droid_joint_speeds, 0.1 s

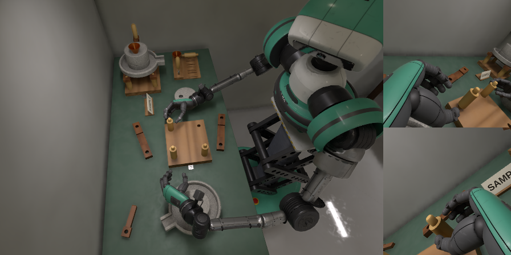R joints -3 33 -15 104 39 -3 69, 531 -166 88, 52 83 -22, 85 -52 5, 37, tips 15 21 124, 21 73 126, 4 73 125, -12 74 121, -27 76 109. L joints 29 29 -10 80 96 -68 1, 547 148 155, -24 -86 -44, -95 29 -5, 36, tips 15 -21 125, 21 -72 125, 4 -72 125, -12 -73 122, -28 -75 110. Torso joints 258. Base. Camera 548 490 976, -10 -55 -83, -98 17 0

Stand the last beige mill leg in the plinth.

[-0.21, 0.10, 0.32, 0.39, 0.05, -0.27, 0.07, 0.60, 0.000, 0.000, 0.000, 0.000, 0.000, 0.000, 0.000, 0.000, 0.000, 0.000, 0.000, 0.000, 0.000, 0.000, 0.000, 0.01, 0.00, 0.00, -0.02, 0.00, -0.01, -0.01, 0.63, 0.000, 0.000, 0.000, 0.000, 0.000, 0.000, 0.000, 0.000, 0.000, 0.000, 0.000, 0.000, 0.000, 0.000, 0.000, 0.000, 0.000, 0.000, 0.00]
